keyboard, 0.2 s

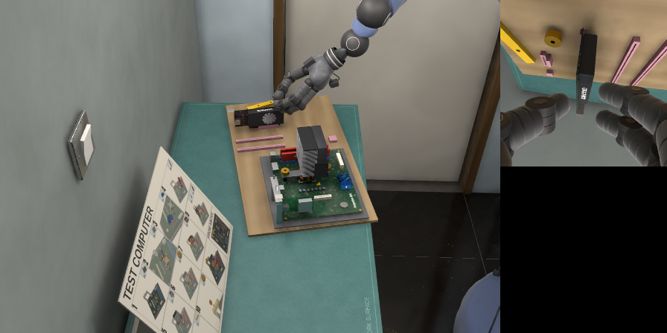R 59 1032 1439, -76 65 -7, 13 6 -99, 26, tips 0 -25 177, 15 24 178, -15 23 178. Base. Camera 1939, -2 67 74, 100 3 0

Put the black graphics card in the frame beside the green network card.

> f18 w1 x1
